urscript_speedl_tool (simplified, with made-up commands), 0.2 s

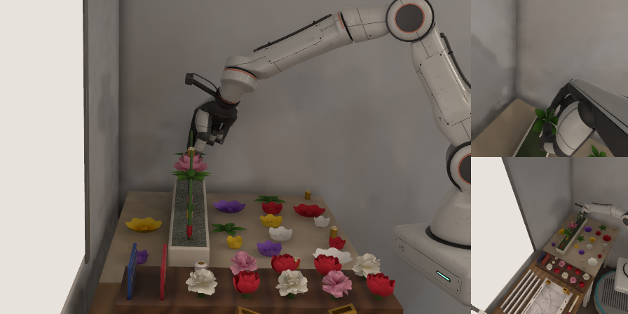R -100 418 1678, -31 95 -4, -16 -1 99, 13, tips 24 42 155, 25 91 157, 9 61 104, -14 58 91, -31 57 82. Base. Camera 553, 1 24 97, 100 -5 0

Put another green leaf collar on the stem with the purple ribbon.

speedl(in_tool([0.000, 0.000, 0.000, 0.00, 0.00, 0.00]), a=5)
rq_move(230)
set_thumb([0.000, 0.000, 0.000])
set_index([0.000, 0.000, 0.000])
set_middle([0.000, 0.000, 0.000])
set_ring([0.000, 0.000, 0.007])
set_little([-0.001, -0.003, 0.007])
set_base([0.000, 0.000, 0.00])
